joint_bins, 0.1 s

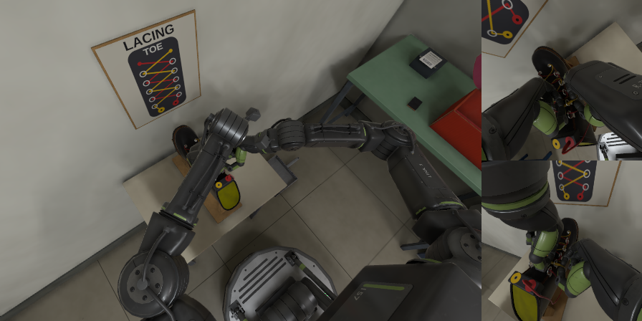R joints 67 41 -72 104 63 -46 72, 525 -25 162, -11 66 -74, 99 10 -6, 0, tips 17 38 106, 18 57 107, 7 43 69, -10 41 61, -21 40 55. L joints 88 6 -81 71 68 -102 68, 521 4 176, -41 10 -91, -90 -20 39, 0, tips 18 -39 106, 19 -52 108, 7 -44 68, -9 -41 61, -21 -40 55. Torso joints 230. Base. Camera 314 154 800, 27 -34 -90, -62 -78 11

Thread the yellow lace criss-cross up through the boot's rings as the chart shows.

128 128 128 128 128 128 128 18 128 128 128 128 128 128 128 128 128 128 128 128 128 128 128 128 128 128 128 128 128 128 0 128 128 128 128 128 128 128 128 128 128 128 128 128 128 128 128 128 128 128
